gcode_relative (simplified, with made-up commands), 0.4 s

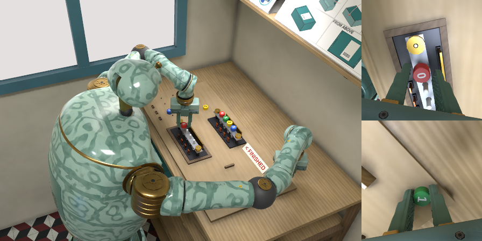R 660 -188 26, -1 0 -100, 87 -49 -1, 22. L 416 182 79, 1 1 -100, 91 -41 0, 32. Base. Camera -89 -834 1080, 33 68 -65, 91 -41 2

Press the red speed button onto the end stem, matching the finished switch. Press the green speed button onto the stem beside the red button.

T1 G91 G1 X0.0 Y0.0 Z0.0 A0.0 B0.0 C0.0 S0.0
T2 G91 G1 X-0.5 Y0.7 Z9.8
